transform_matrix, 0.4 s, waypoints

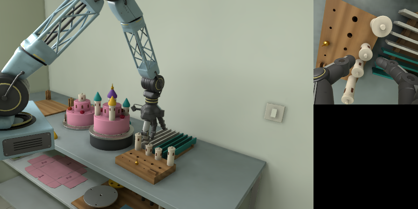R 646 1 129, 1 0 -100, 82 57 1, 42, tips 0 -34 176, 30 125 157, 0 32 178, -30 124 157. Base. Camera -15 -955 658, 56 77 -29, 82 -57 6
matrix: -0.569 0.823 0.006 0.646 0.823 0.569 0.001 0.001 -0.003 0.006 -1.000 0.129; gripper: 0.042; thumb: 0.000 -0.034 0.176; index: 0.030 0.125 0.157; middle: 0.000 0.032 0.178; ring: -0.030 0.124 0.157
base: 0.000 0.000 0.000

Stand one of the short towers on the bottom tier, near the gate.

matrix: -0.568 0.823 0.006 0.648 0.823 0.569 0.000 0.002 -0.003 0.005 -1.000 0.094; thumb: 0.000 -0.033 0.176; middle: 0.000 0.031 0.178; ring: -0.030 0.125 0.157
